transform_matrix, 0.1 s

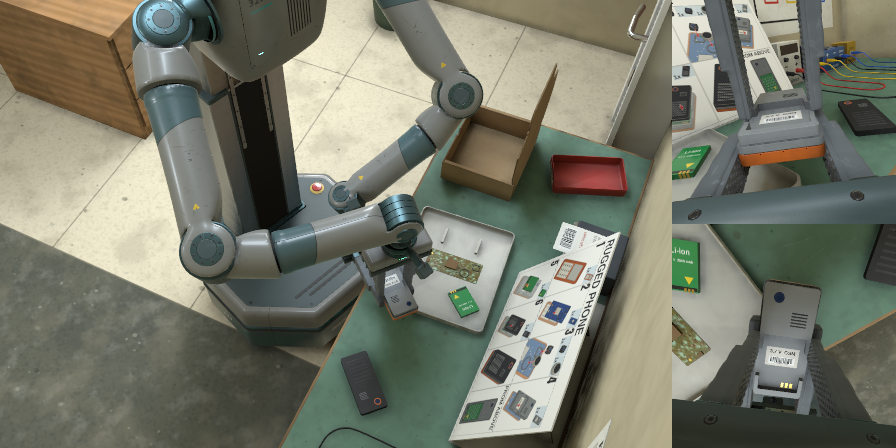R 599 -136 98, -5 2 -100, -34 -94 0, 52. L 606 -138 67, 94 -34 -5, -34 -94 0, 57. Camera 1106 -685 1428, -44 35 -83, 67 74 -4
right matrix: 0.939 -0.339 -0.047 0.599 -0.339 -0.941 0.015 -0.136 -0.050 0.001 -0.999 0.098; gripper: 0.052
left matrix: 0.052 -0.340 0.939 0.606 -0.016 -0.941 -0.339 -0.138 0.998 0.003 -0.055 0.067; gripper: 0.057

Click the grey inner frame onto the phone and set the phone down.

right matrix: 0.942 -0.331 -0.055 0.598 -0.331 -0.944 0.022 -0.135 -0.059 -0.002 -0.998 0.099; gripper: 0.042
left matrix: 0.054 -0.340 0.939 0.605 -0.017 -0.940 -0.339 -0.138 0.998 0.002 -0.057 0.063; gripper: 0.076
